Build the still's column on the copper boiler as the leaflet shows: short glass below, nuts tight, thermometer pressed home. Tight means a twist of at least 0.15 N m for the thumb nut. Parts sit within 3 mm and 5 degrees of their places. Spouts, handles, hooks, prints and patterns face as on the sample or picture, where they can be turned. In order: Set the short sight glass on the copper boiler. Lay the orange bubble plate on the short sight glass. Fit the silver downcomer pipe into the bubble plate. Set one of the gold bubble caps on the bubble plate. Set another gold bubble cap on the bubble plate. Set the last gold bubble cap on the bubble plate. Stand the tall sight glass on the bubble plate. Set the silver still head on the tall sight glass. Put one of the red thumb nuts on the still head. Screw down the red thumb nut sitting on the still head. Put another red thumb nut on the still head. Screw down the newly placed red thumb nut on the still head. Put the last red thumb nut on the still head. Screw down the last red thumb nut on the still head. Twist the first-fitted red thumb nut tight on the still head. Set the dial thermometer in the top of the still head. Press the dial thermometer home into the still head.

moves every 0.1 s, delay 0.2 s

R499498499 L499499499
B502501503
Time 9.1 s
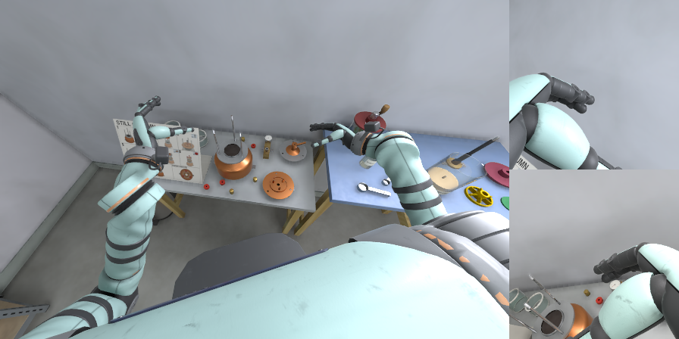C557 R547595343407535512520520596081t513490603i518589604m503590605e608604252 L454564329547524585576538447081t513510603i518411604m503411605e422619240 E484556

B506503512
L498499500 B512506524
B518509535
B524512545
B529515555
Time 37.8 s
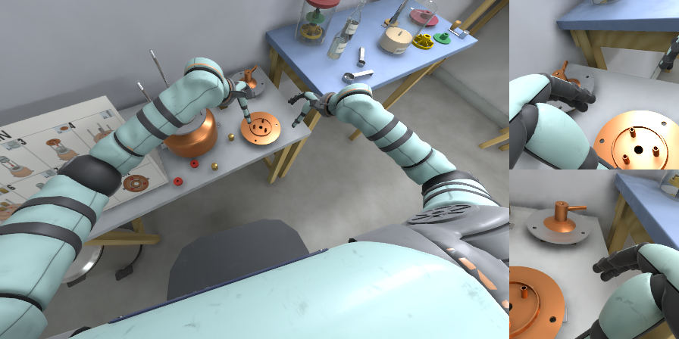C567 R538614352448586500500500600081t513490603i520589604m506590605e615585276 L501603346544590497493499400081t513510603i520411604m506410605e425581278 E484556

R496511500 L489533511
L493520506501498500500
L497509502
hold
hold
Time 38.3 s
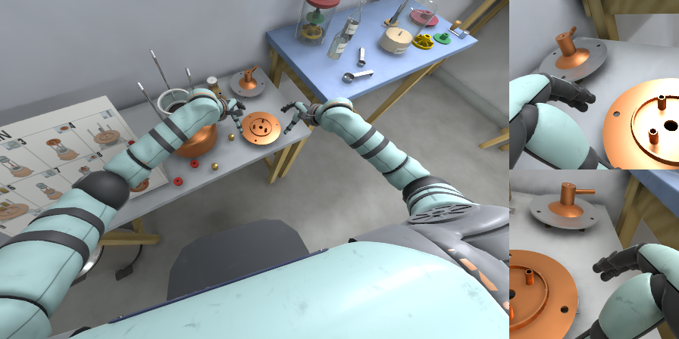C567 R535623353448586500500500600081t513490603i520589604m506590605e609592275 L495623353545589500499500400081t513510603i520411604m506411605e426589273 E484556

hold
hold
hold
L499497498
hold
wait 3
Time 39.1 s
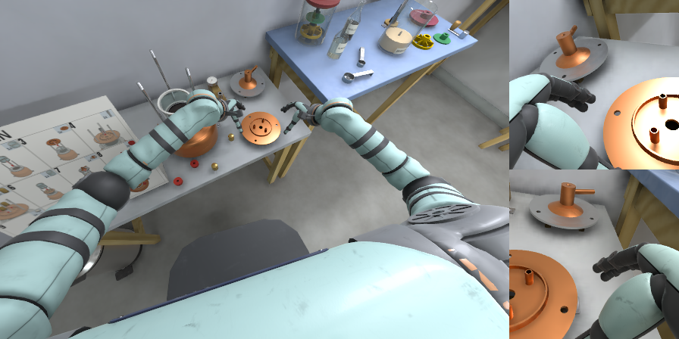C567 R535623353448586500501500600081t513490603i520589604m506590605e609593275 L495623353545589500500500400081t513510603i520411604m506411605e426590273 E484556

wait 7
L500498499e494488507
Le487475514
Le486468516
Le489467516
L499498499e492466516
Le496465515
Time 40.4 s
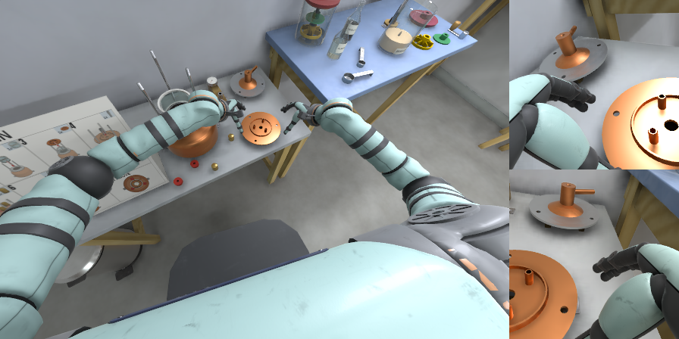C567 R535624353448586500501500600081t513490603i520589604m506590605e609593275 L495623353545589500500500400081t513510603i520411604m506411605e421581278 E484556

Le499474510
L499498498
hold
L499498499
hold
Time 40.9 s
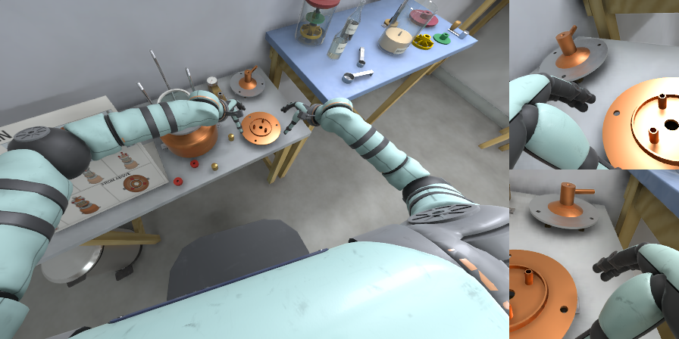C567 R535623353448586500501500600081t513490603i520589604m506590605e609593275 L495623353545589500500500400081t513510603i520411604m506411605e419567283 E484556

hold
hold
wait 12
R497506500500498500500 L498506498500498499500
R495514501500497500500 L497515498500497498500
R494518501 L497519498500498498500
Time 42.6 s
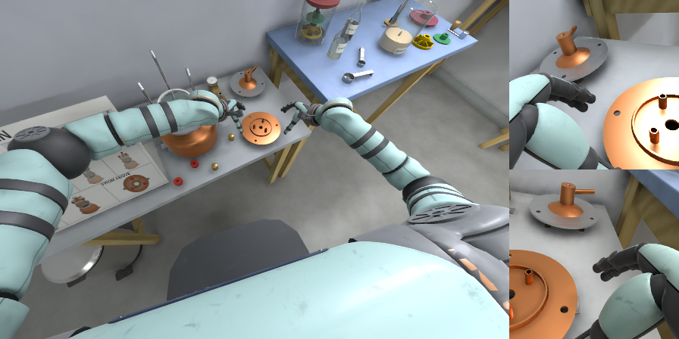C567 R535624353448586500500500600081t513490603i520589604m506590605e609593275 L495624353545589500500500400081t513510603i520411604m506411605e419567284 E484556

R495518501500498499500 L498519498500498498500
R496517499 L499517498
R497514499 L501514498
R495507498 L505507498
R492501498 L507502499
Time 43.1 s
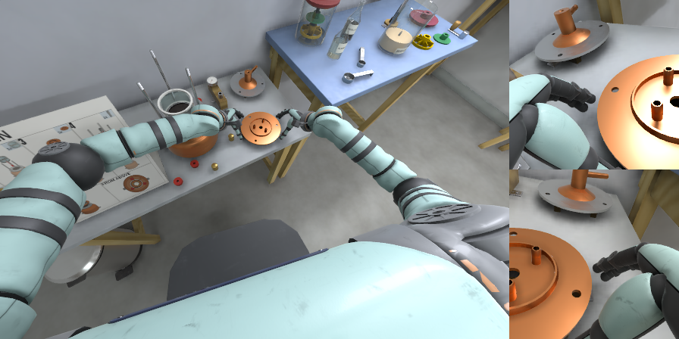C567 R533634354449586498496500600081t513490603i520589604m506590605e606596275 L494634353548588502504500400081t513510603i520411604m506411605e420575281 E484556

R491500499 L508500499
R491500499 L508500499
R493499499 L506500499
Ri502499501m499499501 Lm499501501
Ri503498501 Lt504499501i502502501
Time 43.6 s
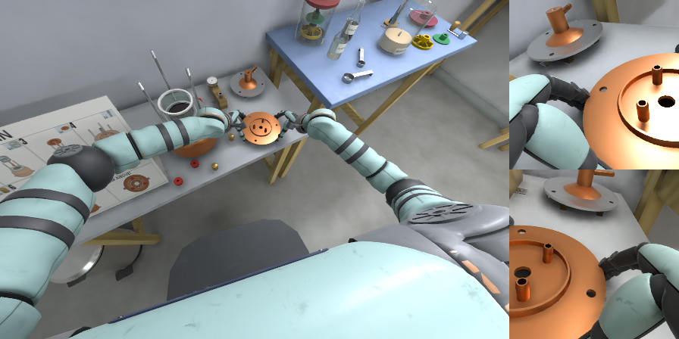C567 R529636354449586499497500600081t511489603i518591604m506590605e603599276 L497636353548588502504501400081t510512603i518410604m506409605e424577281 E484556

Rt504501501i503497501 Li503502501
Rt505501501 Lt505498501m499502500e503496503
R497498499i504496502m499499501 L503498498t506497501
R497496498t506503501 L503496498t507496502i503503501
R497494498i504497501 L503493498m499502501
R497492499t506504502i504497501 L503492498t508496502i504503501
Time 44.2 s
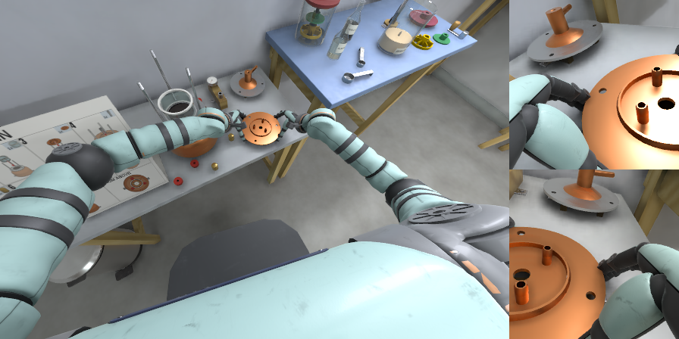C567 R529635354449586499497500600081t510487602i518590604m506590605e602599276 L498635353548588502504501400081t510512602i519410604m506410605e424576282 E484556

Rt507504502 Lm500499500
Ri504496501m500500499 Lt509495502
Rt509505501 Lt510495502i503504501
R496495498t509505502 Lt510495502
Rt509505502i504494502m501501500 L503495498t510495502
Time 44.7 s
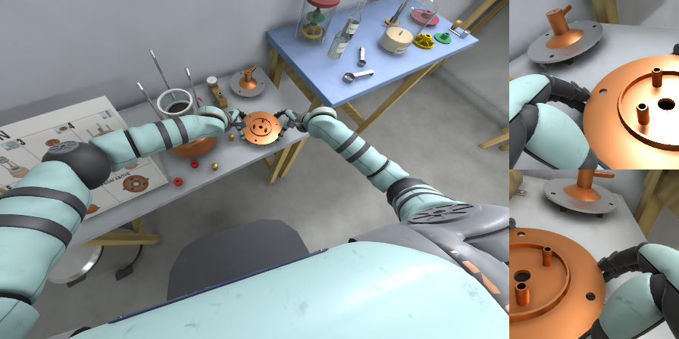C567 R529634353449586498497500600081t510488602i519590604m505589606e603598275 L497634352548588502504500400081t510512602i520410604m505411605e423575281 E484556

Rt509505501i504493502 Lt510494502i503505502
Rt510506501 Lt511494502
Lt511493502i503505501
Rt510506502i503493502 Lt511493502
Rt510505501i503492502 Lt511493502i503506501
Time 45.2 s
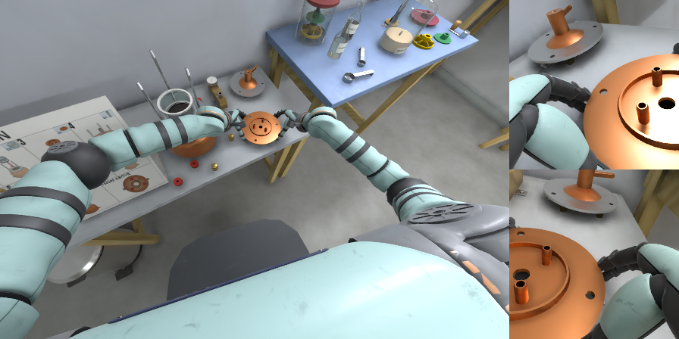C567 R529634353450586498496500600081t512490603i520590604m506590605e603598276 L497634352547588502504500400081t511512603i520410604m505410605e423575281 E484556

R496497498i502490503 L504497498i502508502
R496499498i502489503 L504499498t511493502i502510503
R496499498t510504501i502488504 L505499497i501511503
Rt510502500i502487503 Lt512493502i501513504
Lt512492502i501514503
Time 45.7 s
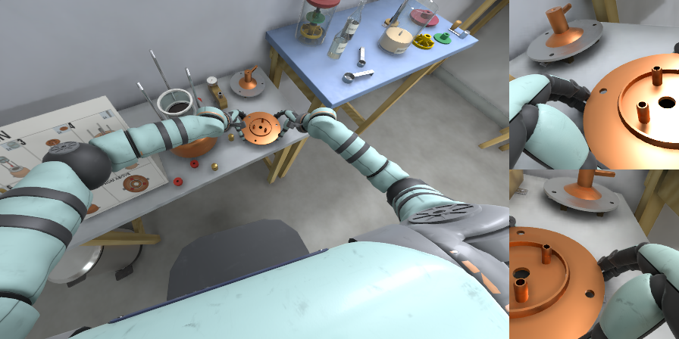C567 R530635353449586498496500600081t512491603i520590604m506590605e603598275 L497635353547588502504500400081t512512603i520411604m505410605e423575281 E484556

hold
Ri502487503
Rt508504500i501486503 Lt512489503i502513503
Rt507505501i501485503 Lt512488503i502513503
Rt506506501 Lt512487503
Rt507506502 Lt511486504i502511502m501500500
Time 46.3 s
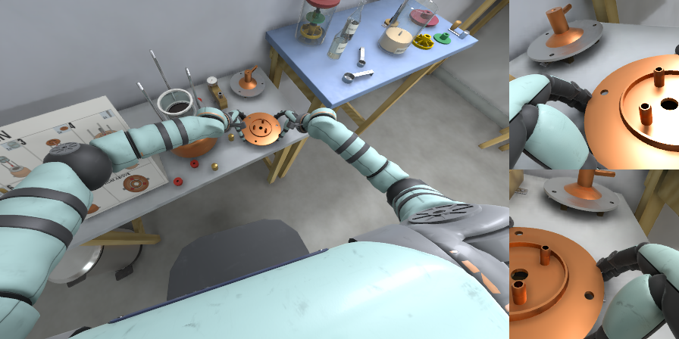C567 R530635353449586498496500600081t513488602i520587605m506590605e603598275 L497635353548588502504500400081t512514602i520415605m505410605e423576281 E484556

Lt511486503
Rt505508502 Lt511487503
Rt502509502 Li501511502
Rt505508502 Lt511489503m499500500
Rt507507502 Lt511490502
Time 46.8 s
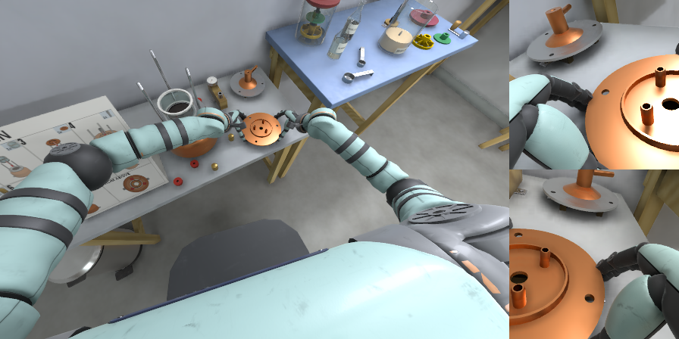C567 R530635354449586498497500600081t511486601i519585605m506590605e603598275 L497635352548588502504501400081t513513602i520415605m506410605e423576281 E484556

Ri503486503 Lt510491502
Lt510491502
Ri504487503 Lt510493501
Ri504488502 Lt509493501i500511502
Lt509494500m500501500
Rt507506502 Lt508495500
Ri503486503 Lt506495500i501512502
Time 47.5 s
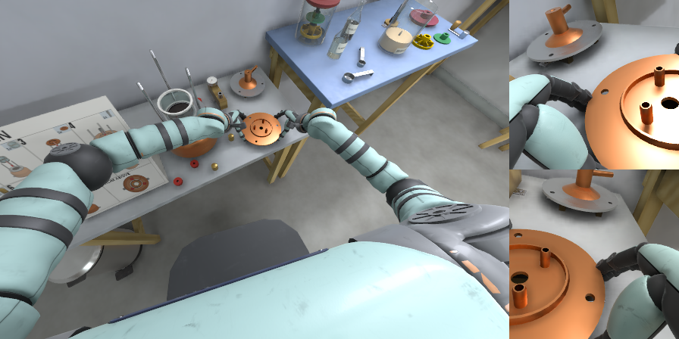C567 R530635354449586499497500600081t510488601i519586605m506590605e603598275 L497635352548588502504501400081t513512602i520415605m505410605e423576281 E484556

Rt505506502i503486503 Lt506495501
Rt506507502 Lt505494501i502511502
R496497498i503488502 Lt505494501
Ri503489502 Lt502493502
Rt502507502
hold
Rt506506502 Lt507494502
